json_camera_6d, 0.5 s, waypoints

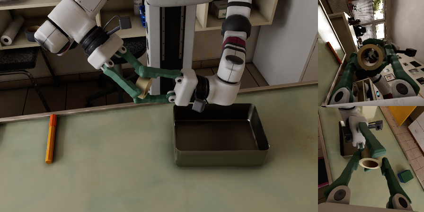R -44 -54 712, 71 67 22, -36 61 -70, 51. L -38 -48 714, -96 -3 -27, 22 -68 -70, 68. Camera 672, -1 -74 -67
{"right": {"position": [-0.044, -0.054, 0.712], "rotation": [0.604, -0.424, -0.675, -0.356, 0.615, -0.704], "gripper": 0.051}, "left": {"position": [-0.038, -0.048, 0.714], "rotation": [0.164, 0.730, -0.664, 0.221, -0.683, -0.696], "gripper": 0.068}}

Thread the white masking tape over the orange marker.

{"right": {"position": [-0.044, -0.055, 0.712], "rotation": [0.604, -0.424, -0.675, -0.355, 0.615, -0.704], "gripper": 0.041}, "left": {"position": [-0.038, -0.048, 0.714], "rotation": [0.163, 0.730, -0.664, 0.220, -0.683, -0.697], "gripper": 0.041}}
